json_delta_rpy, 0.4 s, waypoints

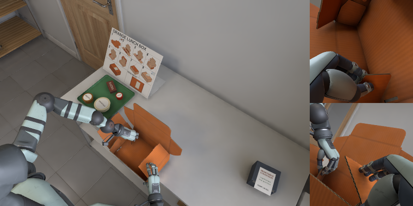R 434 -84 93, 37 74 -57, 63 25 74, 81, tips 13 -20 97, 17 80 107, 3 83 105, -10 80 102. L 533 111 56, 30 16 -94, -40 92 2, 0, tips 14 -33 104, 18 -44 105, 4 -44 104, -10 -46 101. Base. Camera 199 -331 1166, 44 37 -82, 64 -77 0

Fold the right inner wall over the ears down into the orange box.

{"right": {"position": {"x": 1.1, "y": 1.1, "z": 0.3}, "rotation": {"roll": 0.0, "pitch": 0.0, "yaw": -0.1}, "thumb": {"thumb_x": 0.0, "thumb_y": 0.0, "thumb_z": 1.0}, "index": {"index_x": 0.4, "index_y": 20.9, "index_z": -9.8}, "middle": {"middle_x": 0.0, "middle_y": 15.3, "middle_z": -5.3}, "ring": {"ring_x": 0.0, "ring_y": 17.9, "ring_z": -4.9}}, "left": {"position": {"x": -1.0, "y": -1.3, "z": -0.7}, "rotation": {"roll": -0.1, "pitch": 0.2, "yaw": -0.2}, "thumb": {"thumb_x": 2.7, "thumb_y": -17.2, "thumb_z": -7.2}, "index": {"index_x": -1.1, "index_y": 11.1, "index_z": -5.0}, "middle": {"middle_x": 0.1, "middle_y": 2.0, "middle_z": -0.8}, "ring": {"ring_x": 0.0, "ring_y": -0.5, "ring_z": 0.4}}, "base": {"forward": 0.0, "left": -0.1, "turn_left": 0.0}}
